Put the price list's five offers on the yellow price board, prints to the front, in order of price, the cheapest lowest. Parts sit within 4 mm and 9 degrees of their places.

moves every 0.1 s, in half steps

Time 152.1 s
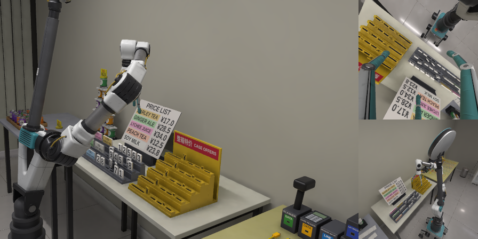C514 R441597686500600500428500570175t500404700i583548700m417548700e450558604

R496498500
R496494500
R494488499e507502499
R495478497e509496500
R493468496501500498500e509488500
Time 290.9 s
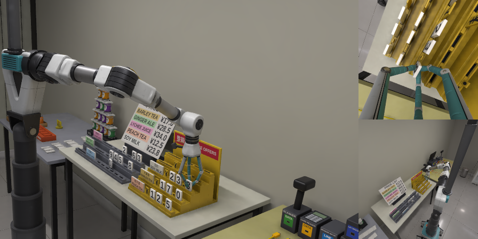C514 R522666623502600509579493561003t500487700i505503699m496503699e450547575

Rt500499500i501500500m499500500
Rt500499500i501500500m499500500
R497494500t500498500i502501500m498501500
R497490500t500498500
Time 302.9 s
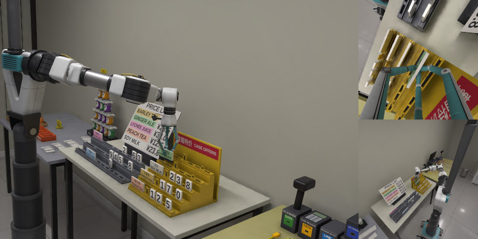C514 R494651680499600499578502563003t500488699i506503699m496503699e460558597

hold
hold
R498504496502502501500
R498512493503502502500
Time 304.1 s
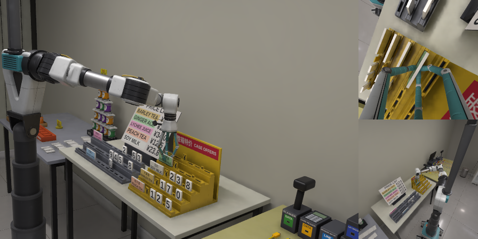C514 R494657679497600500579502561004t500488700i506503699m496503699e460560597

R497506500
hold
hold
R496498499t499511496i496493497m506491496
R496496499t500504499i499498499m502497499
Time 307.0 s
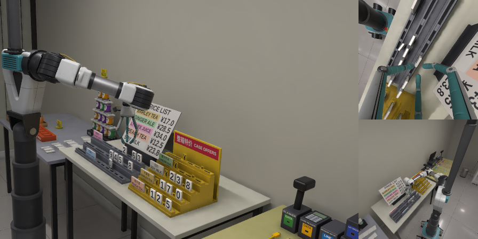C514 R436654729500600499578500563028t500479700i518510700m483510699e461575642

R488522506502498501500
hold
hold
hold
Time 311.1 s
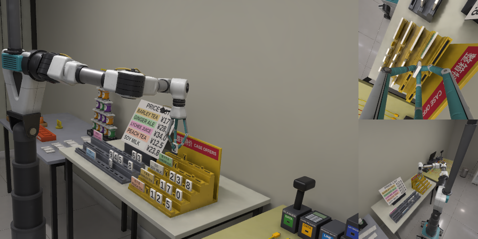C514 R504637663499600499578501563003t500488699i506504699m496504699e456551586

R557560443
R531572466
R511564486
R501550496
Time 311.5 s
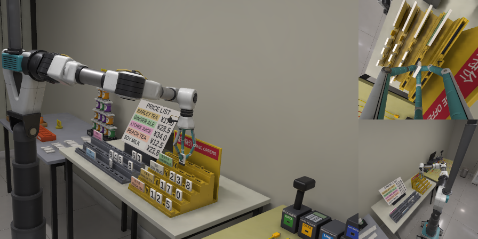C514 R514646654499600499578502563003t500488699i506504699m496504699e456553586

R498528499i491492496m510489495
hold
hold
hold
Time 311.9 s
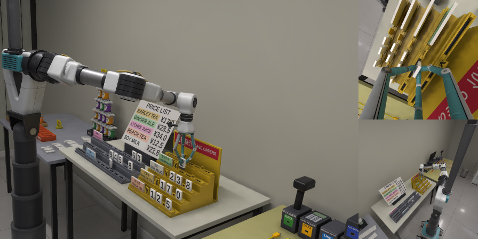C514 R514651654499600499578501563003t500488699i506504699m496504699e456553587

hold
R494502501
R494508501498502499500
R494512501498504499500
R496514499
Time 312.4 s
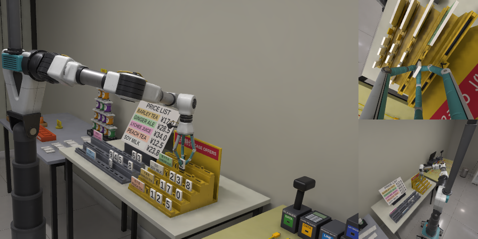C514 R514653654500600498579501562003t500488699i506504699m496504699e457554587

R496514499t500513495i492492496m510488494
R496516499e504502508
R496516499e507502513
R497516500
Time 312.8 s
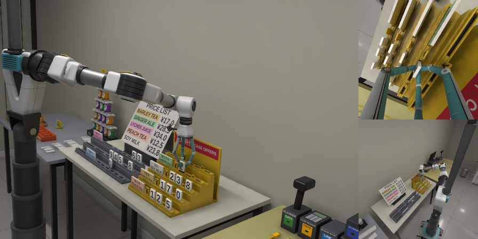C514 R514656654500600498579501561003t500488699i506504699m496504699e457554588

R497514500
R496512499
hold
Ri493492496m509488494
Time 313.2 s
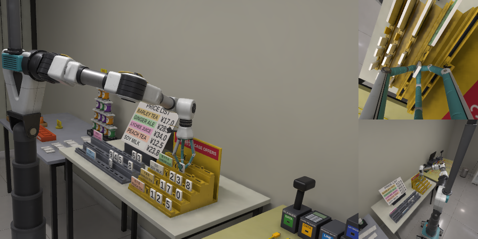C514 R514658654500600498579501561003t500488699i506504699m496503699e457554588

hold
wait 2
Rt500510497i495495498m507491496
R497496500t500503499i498498499m502497499
Rt500499500i501500500m499500500
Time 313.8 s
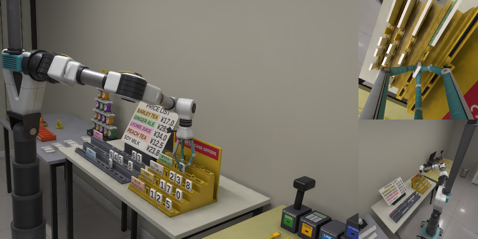C514 R514658654500600498579501561005t500487699i506504699m496504699e457554588

R497496500t500499500i501500500m499500500
R497494500t500499500i502501500m498501500
R496488499t500498500i502501500m498501500
R496476499t500495500i507504500m493503500
R494460501t500492500i509505500m489505500
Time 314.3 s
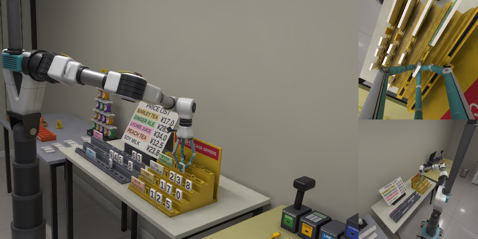C514 R514657654500600498579501561013t500483699i510506699m492506699e457554588

R483444509t500495500
R464434520t500499500
R434446537t500502500
R406468551
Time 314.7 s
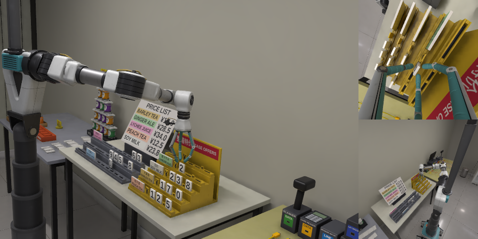C514 R510648657500600498579501561028t500479699i517510699m483510699e456552586

R387492562
R378508568
R375520568502498501500
R374524570
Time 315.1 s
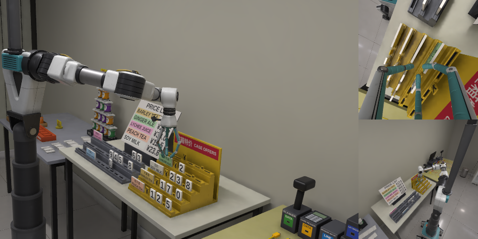C514 R492649667500600498579501561027t500480699i517510699m483510699e456553586

R375526568
R374526570
R375526571
R377526569502498501500e515530547
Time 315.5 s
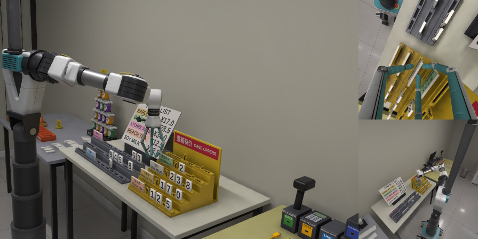C514 R472653678500600499578501562027t500480699i517510699m483510699e458557591

R378528568e516530552
R383530564
R397536555
R419540544
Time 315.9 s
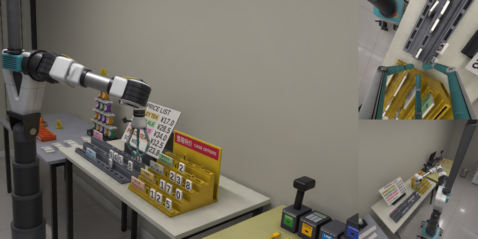C514 R456658687500600499578501563027t500480699i517510699m483510699e461563601

R447540527
R470536513
R488524503
R494512501
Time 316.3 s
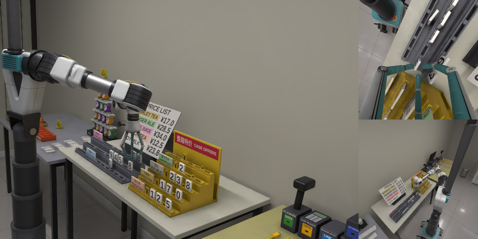C514 R448664692499600499578501563027t500480699i517510699m483510699e461567605

hold
hold
R497498500501500498500
hold
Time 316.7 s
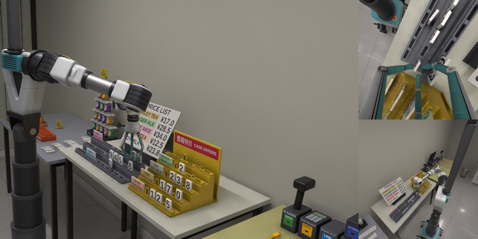C514 R448665692499600499578501563027t500480699i517510699m483510699e461568605

hold
hold
R497506500
R497516500
R497532500
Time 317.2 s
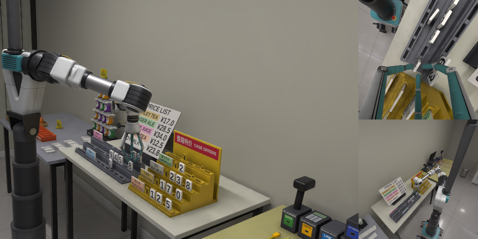C514 R448666692500600500578500563027t500480699i517510699m483510699e461568605

R497540500t500503500i499499500m501499500
R496538499t500505500i497498500m503498500
R496528499t500505500
Rt500505500i497498501m503498501
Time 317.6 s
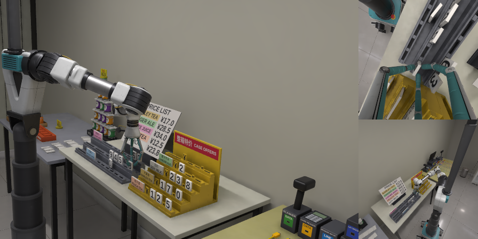C514 R448672692500600500578500563020t500484699i514508699m485508699e460571606

Rt500505500i497498501m503498501
Rt500505500i496498500m504498500
Rt500505500i495497500m505497500
Rt500499500i499499500m505497500
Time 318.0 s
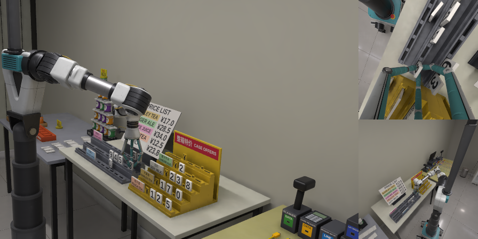C514 R448673692500600500578500563012t500489700i511507700m489507700e460571607

R497494500t500499499m505496499
R497482500m506496499
R497464500t500504499i497498499m503498499
R500438497t500509498i491495497m506496497
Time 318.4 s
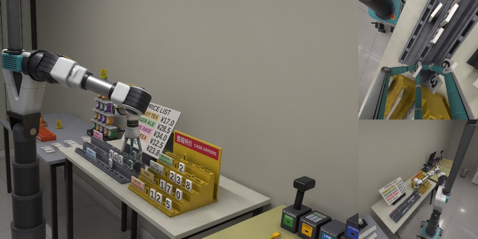C514 R448671692500600500578500563010t500487700i511506700m493505700e461570606

R505418494t500512496i487492495m510492495
R529404479t500512496i488492495m512490494
R555404461t500512496i492492496m510490495
R583414445t500511496m510490495
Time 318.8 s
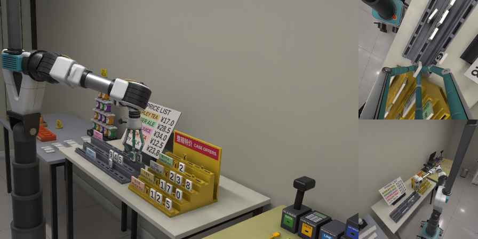C514 R452658690500600500578500563004t500489699i506505699m495505699e461564601

R599432432i493491496m509489495
R611446427
R615456425499500502500
R618460421
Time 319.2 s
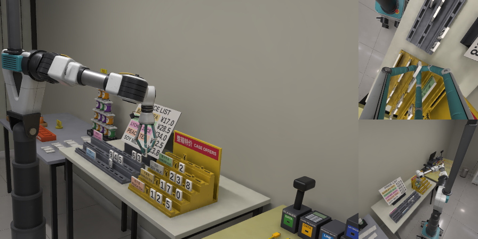C514 R466650680500600500578500563004t500489699i506504699m495504699e458556590

R620460423i493491496m508489495
R618462421
R620462423
R618464421
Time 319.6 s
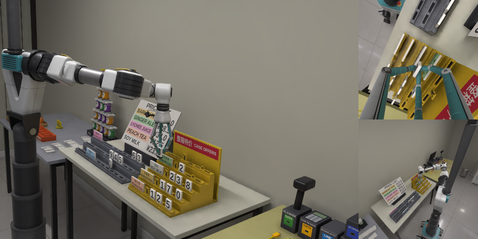C514 R488643666499600500578501563004t500488699i506504698m495504699e455551583

R618464421498500499500i494492497m507489496
R618466421
R618472421
R614494423498498499500
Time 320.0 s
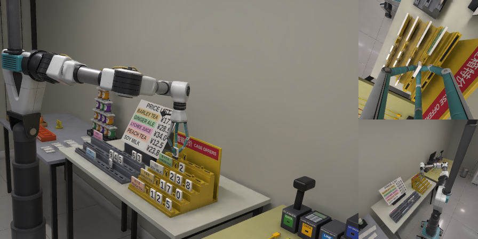C514 R508638654499600499578501563004t500488699i506504698m495504699e454549581

R602520432i496491497m506488496
R573550450
R542566472498500499500e512516524
R515564487
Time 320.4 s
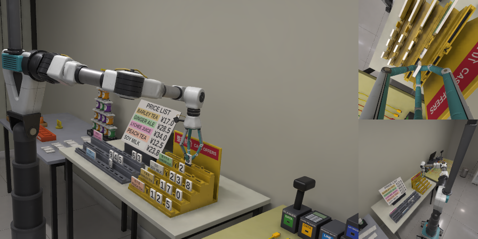C514 R521643646498600499577502563004t500488699i506503698m495503699e456551585

R504548495
R498528499
R496514499
hold
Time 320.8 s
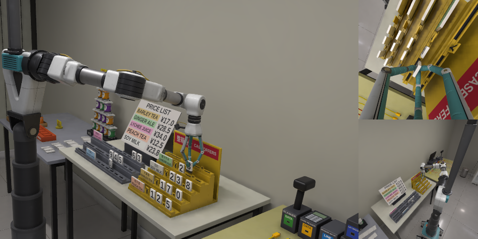C514 R522651645499600499577502563004t500487699i506503698m495503699e456552586

hold
Rt500514495i497491497m506489496
hold
hold
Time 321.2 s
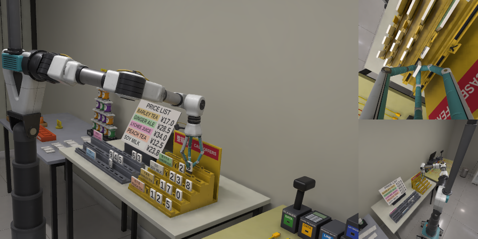C514 R522651645499600498577502563004t500488699i506503698m495503699e456552586

R494502498502502501500
R494506498
R492510497500504503500
R494512498
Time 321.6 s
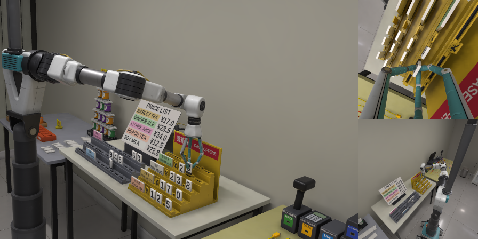C514 R522652644498600499578502562004t500488699i506503698m495503699e456553586

R494514501
R494514501
R496516499
R496516499
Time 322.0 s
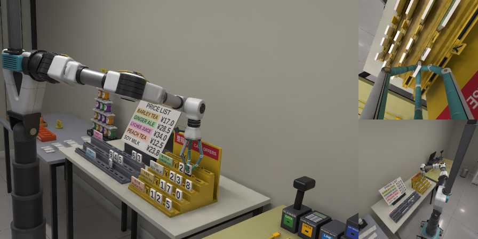C514 R522656644497600499579503562004t500488699i506503698m495503699e457553587

R496514499
R497512500
hold
hold
